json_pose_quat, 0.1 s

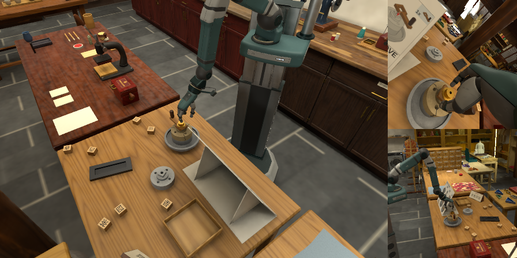R 499 -220 163, -1 -2 -100, 89 -45 0, 28, tips 15 17 125, 15 76 126, 6 44 75. Base. Camera 1275 232 958, -63 -34 -70, -46 89 -1
{"arm": {"position": [0.499, -0.220, 0.163], "rotation": [0.005, 0.851, 0.525, -0.009], "gripper": 0.028, "thumb": [0.015, 0.017, 0.125], "index": [0.015, 0.076, 0.126], "middle": [0.006, 0.044, 0.075]}, "base": [0.000, 0.000, 0.000]}

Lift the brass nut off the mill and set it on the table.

{"arm": {"position": [0.504, -0.231, 0.162], "rotation": [-0.016, 0.885, 0.464, 0.030], "middle": [0.006, 0.044, 0.074]}}
